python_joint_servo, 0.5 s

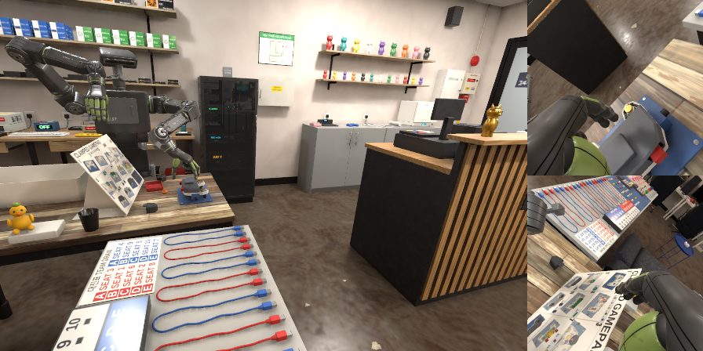R joints 142 24 -114 116 95 -68 88, 424 -45 1106, 0 0 -100, 100 0 0, 96, tips 15 -12 123, 21 106 124, 4 106 125, -13 107 122, -28 104 102. L joints 90 27 -110 72 63 -91 122, 594 267 846, 0 2 -100, -29 -96 -2, 88, tips 15 5 125, 24 -98 126, 7 -98 125, -10 -40 66, -22 -39 60. Torso joints 382. Base. Camera 1747 137 1244, -86 40 -32, 41 91 4
right.servo_j([2.482, 0.420, -1.990, 2.022, 1.663, -1.193, 1.533])
right.gripper.move(0.096)
right.move_thumb(0.015, -0.012, 0.123)
right.move_index(0.021, 0.106, 0.124)
right.move_middle(0.004, 0.106, 0.125)
right.move_ring(-0.013, 0.107, 0.122)
right.move_little(-0.028, 0.104, 0.102)
left.servo_j([1.569, 0.468, -1.912, 1.249, 1.099, -1.585, 2.137])
left.gripper.move(0.088)
left.move_thumb(0.015, 0.005, 0.125)
left.move_index(0.024, -0.098, 0.126)
left.move_middle(0.007, -0.098, 0.125)
left.move_ring(-0.010, -0.040, 0.066)
left.move_little(-0.022, -0.039, 0.060)
torso.move(0.382)
base.move(0.000, 0.000, 0.000)

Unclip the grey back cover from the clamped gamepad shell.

right.servo_j([2.483, 0.422, -1.984, 2.017, 1.668, -1.199, 1.526])
left.servo_j([1.559, 0.482, -1.922, 1.205, 1.172, -1.657, 2.282])
torso.move(0.379)
